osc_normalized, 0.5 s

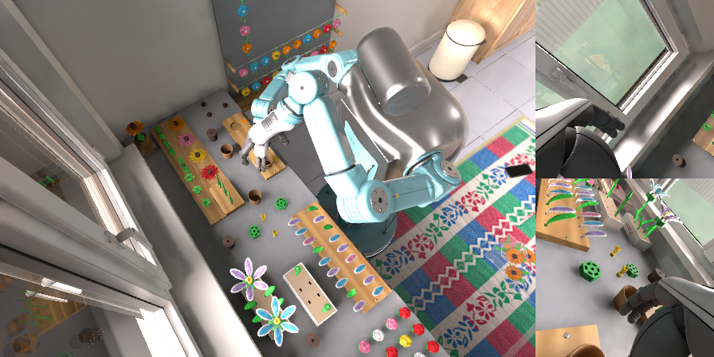R 420 -211 93, 0 0 -100, 58 81 0, 72, tips 15 2 124, 24 90 125, 7 90 125. L 492 4 523, 0 0 -100, -100 0 0, 96, tips 15 12 123, 21 -106 124, 4 -106 125. Base. Camera 661 441 1248, -17 -44 -88, -91 42 -3

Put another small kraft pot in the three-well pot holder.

[0.443, 0.521, 0.021, 0.000, 0.000, 0.000, -0.50, 0.000, 0.000, 0.000, 0.000, 0.000, 0.000, 0.000, 0.000, 0.000, 0.000, 0.000, 0.000, 0.000, 0.000, 0.000, -1.00, 0.000, 0.000, 0.000, 0.000, 0.000, 0.000, 0.000, 0.000, 0.000, 0.000, 0.000, 0.000]
